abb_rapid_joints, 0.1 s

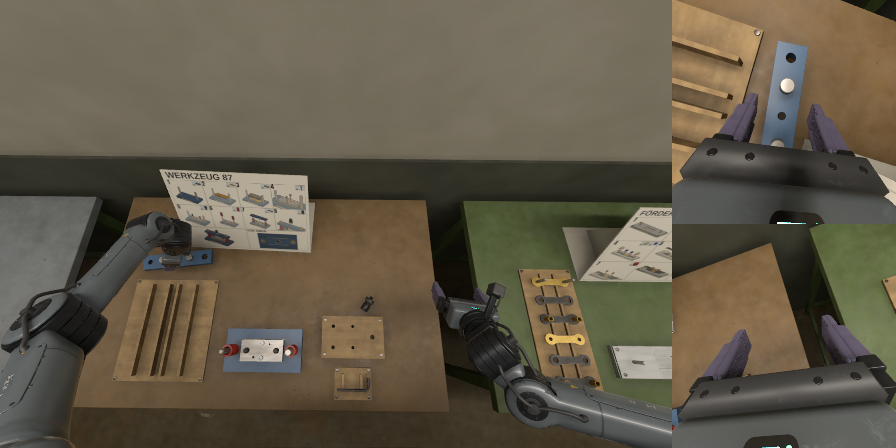R joints 9 72 -82 134 47 -58 -126, 311 -302 235, 62 -10 -78, -15 -99 0, 94. L joints 37 39 -61 47 -53 -53 -5, 446 538 61, -6 54 -84, 99 11 -1, 66. Torso joints 725. Base. Head 0 69. Camera 216 0 953, 36 0 -93, 0 -100 0
T_ROB_R: MoveAbsJ [8.5,72.5,-82.0,134.3,46.6,-58.0,-125.5], vmax, fine, tool0;
T_ROB_R: g_MoveTo 94.0;
T_ROB_L: MoveAbsJ [36.6,39.5,-61.1,47.0,-52.5,-52.9,-4.9], vmax, fine, tool0;
T_ROB_L: g_MoveTo 66.2;
Set_torso [725.4];
Set_base [0.0,0.0,0.0];
Set_head [-0.1,68.8];

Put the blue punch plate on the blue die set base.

T_ROB_R: MoveAbsJ [8.5,72.5,-82.0,134.3,46.5,-58.0,-125.4], vmax, fine, tool0;
T_ROB_L: MoveAbsJ [36.5,39.3,-61.8,46.2,-50.6,-52.0,-6.0], vmax, fine, tool0;
Set_base [-0.1,-0.2,0.0];
